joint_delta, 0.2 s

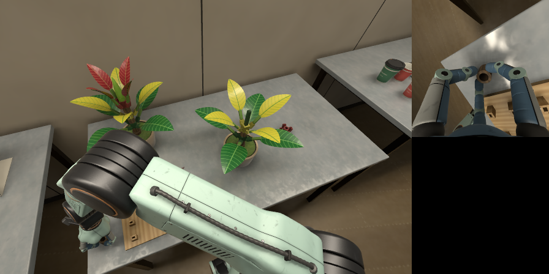R joints -51 58 87 20 27 92, 284 501 32, -14 23 -96, 50 -83 -26, 22, tips 0 -15 143, 20 8 145, -19 8 145. Torso joints 288. Base. Head -20 53. Camera 41 184 811, 57 -21 -80, -34 -94 0

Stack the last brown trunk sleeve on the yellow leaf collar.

R500500500500500500484t500502499i488497495m511496495 B500500500
